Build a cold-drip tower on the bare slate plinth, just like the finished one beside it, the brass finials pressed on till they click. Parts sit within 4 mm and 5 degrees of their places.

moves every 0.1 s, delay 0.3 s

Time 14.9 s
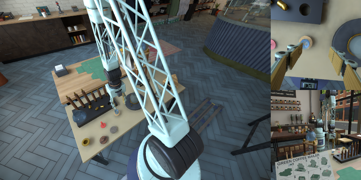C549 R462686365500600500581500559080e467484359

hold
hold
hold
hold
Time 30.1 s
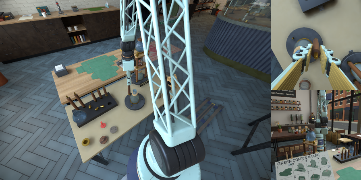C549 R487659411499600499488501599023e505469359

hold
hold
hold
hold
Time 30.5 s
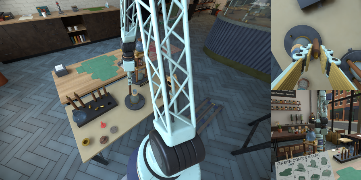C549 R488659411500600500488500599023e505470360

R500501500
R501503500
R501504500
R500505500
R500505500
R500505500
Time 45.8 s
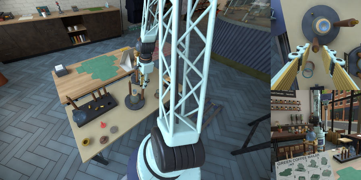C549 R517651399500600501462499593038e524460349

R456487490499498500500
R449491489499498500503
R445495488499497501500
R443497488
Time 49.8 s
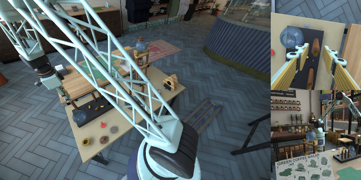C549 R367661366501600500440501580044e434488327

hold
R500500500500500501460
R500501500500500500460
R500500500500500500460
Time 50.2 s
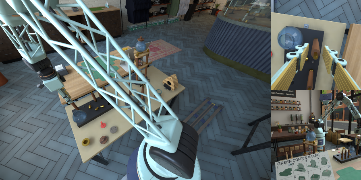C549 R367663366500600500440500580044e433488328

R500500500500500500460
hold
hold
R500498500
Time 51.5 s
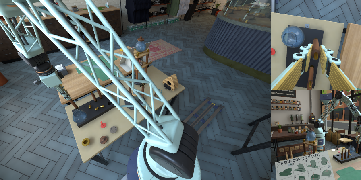C549 R371654366500600500440500580023e440481325

R556498505
R556499506
R557499506
R557499506
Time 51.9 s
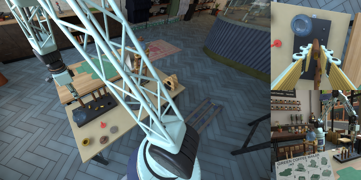C549 R391652369498600500440498580023e453473327

R556499506
R556500506
R556500506
R557500506
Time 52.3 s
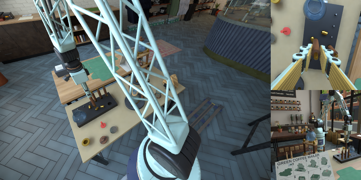C549 R415652371498600500440499580023e466467330

R557499506
R556499506
R556500505
R556501506
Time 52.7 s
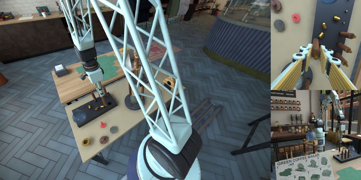C549 R439652374498600500440499580023e479462333

R557501506
R556503506
R556505506
R551508505
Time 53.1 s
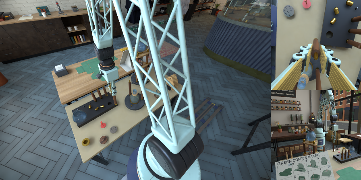C549 R462652376497600500439498580023e492459336

R545511504
R531514504
R518515502
R507510501
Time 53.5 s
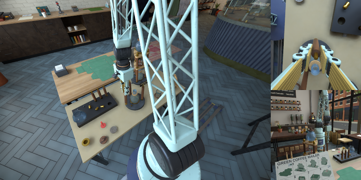C549 R485654378497600500440499580023e504459342

hold
hold
hold
hold
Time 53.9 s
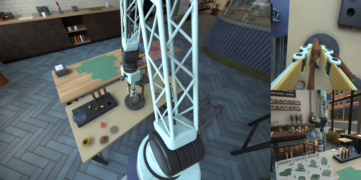C549 R492659379500600500440500580023e504462347

hold
R499501501
R499503501
R499504501
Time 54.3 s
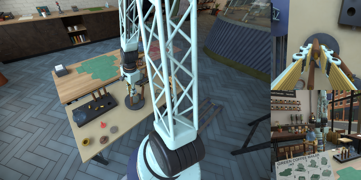C549 R492659379500600500439500580023e504462347

R500504500
R500504500
R500505500
R500505499
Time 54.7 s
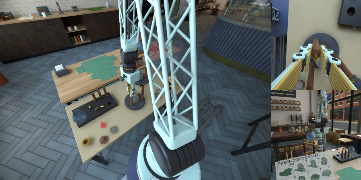C549 R491660379500600500440500580023e503463348

R500505499
R500504500
R500505501
R500505500
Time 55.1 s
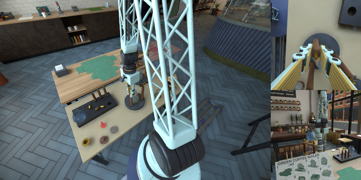C549 R491663379500600500440500580023e502464350

R500505500
R500504500
R500503500
R500500500
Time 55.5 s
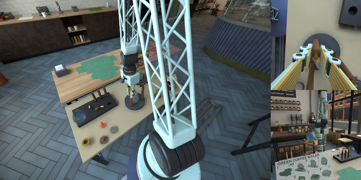C549 R491665379500600500440500580023e502466353

hold
hold
hold
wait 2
R500500500500500500515
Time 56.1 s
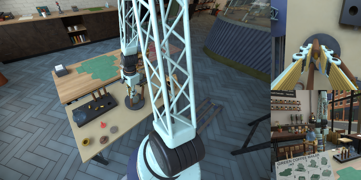C549 R491665379500600500440500580023e501466353

hold
hold
hold
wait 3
R500495500
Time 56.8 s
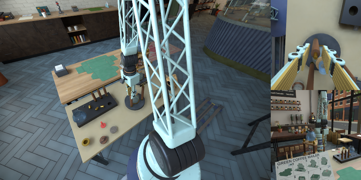C549 R491665379500600500440500580038e501466353

R500486500
R500476500
R500470500
R501467500
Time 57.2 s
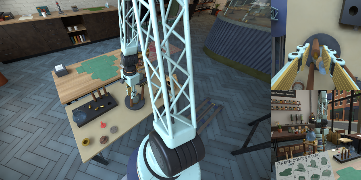C549 R491664379500600500440500580038e503464350

R501466501
R507468506
R515473514500500500497
R525482524
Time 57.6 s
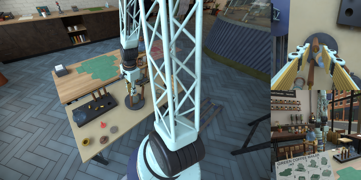C549 R491651379500600501440499580038e508456337

R534491532499500500500
R540499538
R541505539
R541510538
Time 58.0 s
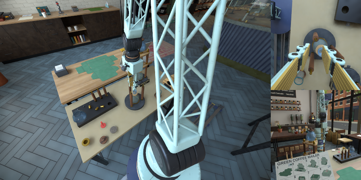C549 R499641386499600501439499580035e517453333

R541512538501501498496
R541513537501504496500
R540513538501509494500
R539513537501514492500
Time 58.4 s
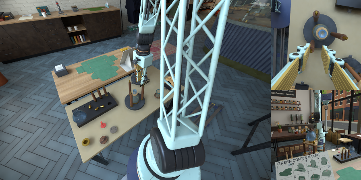C549 R516643402498600499439499580032e526458345

R538513535501517491500
R535512532501518491500
R533511530501518490500
R531510528500518490500
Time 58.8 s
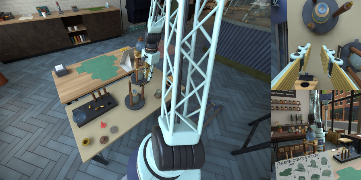C549 R532648418503600498452503588031e532465358

R528510527500518490500
R528510526500518491500
R527509525501518491500
R526509525500518491500
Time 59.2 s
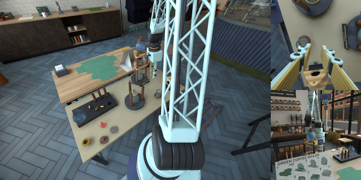C549 R546652430512599494477509597031e535473369

R525509524500517491500
R526510524500517491500
R526509523500518491500
R526509524500518491500
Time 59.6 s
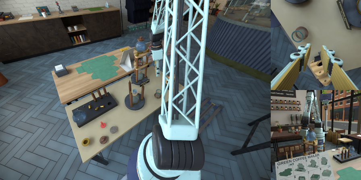C549 R557656440520597488505512599031e538482379

R525510525500517491500
R526510525500517491500
R527510525500517492500
R529511525500517492500
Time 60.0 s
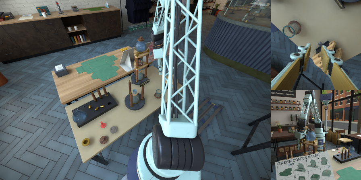C549 R567659450526594480532512594031e542493390

R529511526500517492500
R531512529500517491500
R533513531500517491500
R533515530500516492500
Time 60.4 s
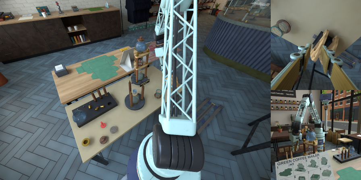C549 R579663461529591471555509583031e547507400

R532516528500513493500
R526515521500509495500
R517513512501506496500
R509508505
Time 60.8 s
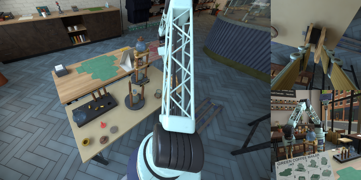C549 R592667473529588462575504566031e555526411

hold
R500501501
hold
hold
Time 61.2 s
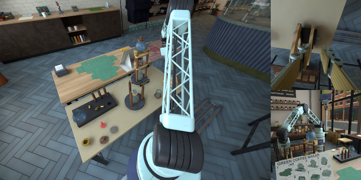C549 R599672478529587460580501560031e558533414

R499503496
R496508491
R488511483
R477510476
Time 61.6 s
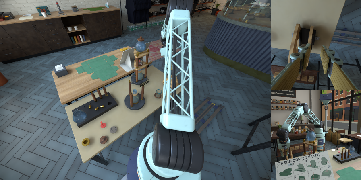C549 R599672478530587461580500561031e558532414

R471508471
R471508471
R480512476
R492516482
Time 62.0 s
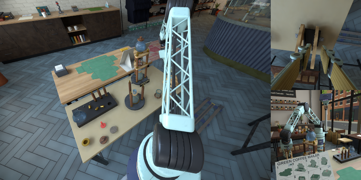C549 R592676470530587461579500561031e553527412

R502521487
R507524488499501501500
R508523489
R507520492
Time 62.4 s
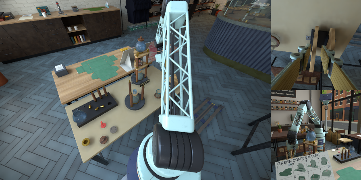C549 R585682460531587461579499561031e551525411

R505512495
hold
R500500499
R500500500500500500469
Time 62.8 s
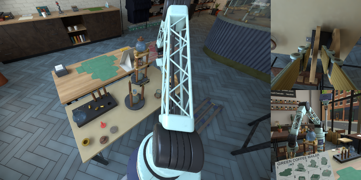C549 R588691456530587460580500560031e553529413

R500500500
hold
hold
hold
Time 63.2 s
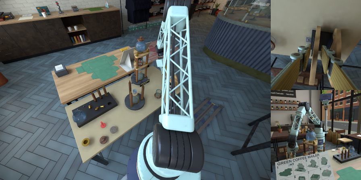C549 R589692456530587460580500560026e553529413

hold
R500498500
R500490500
R500480500
R500472500
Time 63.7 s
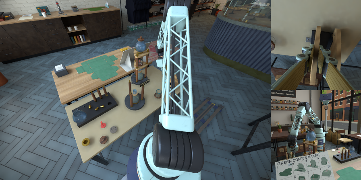C549 R589691456530587460580500560011e553529413

R499467500
R498459498
R495453496
R490450490
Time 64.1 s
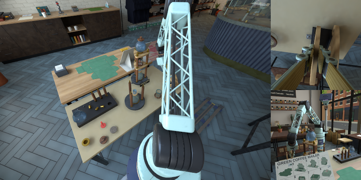C549 R589683456530587461580499561011e553521409

R483451484
R475457476
R468465470
R462476465499500499500
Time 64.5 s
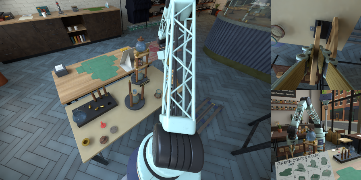C549 R586663453530587462579499561011e549505399

R459485463502500497500
R459492463506498494500
R460496465510497491500
R461497468513496490500
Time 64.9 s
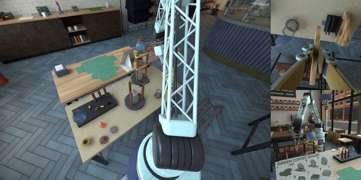C549 R572650440532587464579497561011e539490387

R464497472514496489500
R466497475514496489500
R468498478513496489500
R469498480513496489500
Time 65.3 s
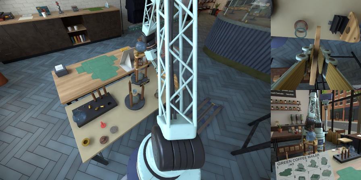C549 R556648426546587481573474563011e521477373

R470499482513496489500
R470499483513496489500
R470499483513496488500
R470498484514496488500
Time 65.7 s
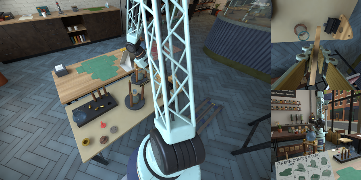C549 R542648417561579504562449560011e503474365

R470498486514496488500
R469498487514496488500
R469499487514496488500
R468499487515496487500
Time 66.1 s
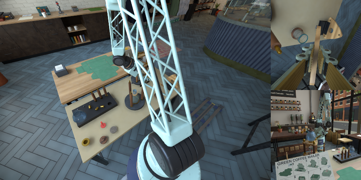C549 R530647410572565524548428550011e481479362

R467499487515496487500
R465499488515496487500
R464499487515496487500
R462501487515495487500
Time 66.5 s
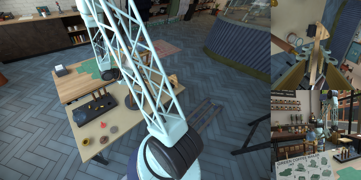C549 R516646405579545541532412535011e454493359

R460503486514495488500
R459507485514496488500
R461511486512497489500
R473515491509497492500
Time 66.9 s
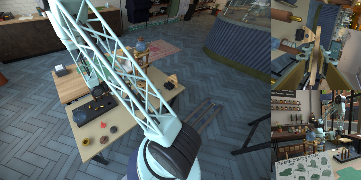C549 R500646399581521554514402517011e427513353

R486514495506498496500
R496509499
hold
R502500500499500500500
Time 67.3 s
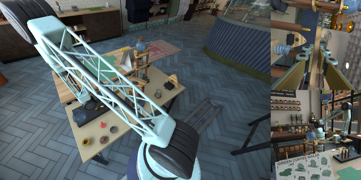C549 R486650394580501560501400501011e410533349

R501500500
hold
hold
R500501501
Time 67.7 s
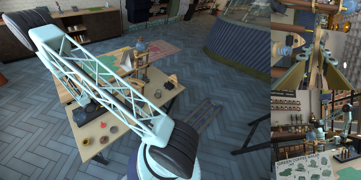C549 R486652394580500560500400500011e410534348

R500502501501500500500
R500504501
R500505500
R500506500
